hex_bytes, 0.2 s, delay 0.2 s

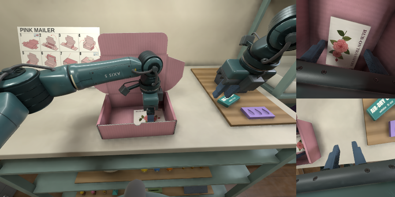R 237 237 320, -9 94 33, 99 6 9, 30. L 3 355 344, -1 100 0, -9 0 100, 95. Base. Camera 1236, 0 63 78, 100 0 0

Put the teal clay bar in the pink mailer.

800800800800800800B9389E7EE6617E57E28AB296800800800
